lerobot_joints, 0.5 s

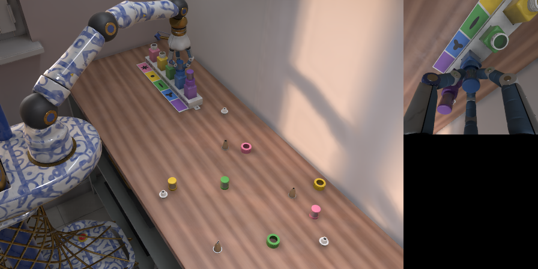R joints -23 57 -17 49 15 76 -1, 654 177 139, 0 1 -100, 98 19 0, 22, tips 0 -18 145, 16 9 145, -17 11 144. Torso joints 577. Base. Camera -40 -1102 1110, 39 62 -69, 85 -53 1
{"j1.pos": -23.4, "j2.pos": 56.7, "j3.pos": -17.3, "j4.pos": 48.8, "j5.pos": 15.4, "j6.pos": 76.3, "j7.pos": -1.1, "grip.pos": 15, "thumb_x.pos": 0.0, "thumb_y.pos": -17.6, "thumb_z.pos": 144.8, "index_x.pos": 15.9, "index_y.pos": 9.4, "index_z.pos": 144.6, "middle_x.pos": -17.1, "middle_y.pos": 10.8, "middle_z.pos": 144.4, "t1.pos": 576.6, "forward.pos": 0.0, "left.pos": 0.0, "turn_left.pos": 0.0}

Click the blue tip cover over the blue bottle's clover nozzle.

{"j1.pos": -23.3, "j2.pos": 58.4, "j3.pos": -17.1, "j4.pos": 48.4, "j5.pos": 15.6, "j6.pos": 75.5, "j7.pos": -1.1, "grip.pos": 15, "thumb_x.pos": 0.0, "thumb_y.pos": 11.9, "thumb_z.pos": 126.0, "index_x.pos": -19.2, "index_y.pos": -11.8, "index_z.pos": 115.4, "middle_x.pos": 17.9, "middle_y.pos": -11.5, "middle_z.pos": 115.6, "t1.pos": 575.7, "forward.pos": 0.0, "left.pos": 0.1, "turn_left.pos": 0.0}
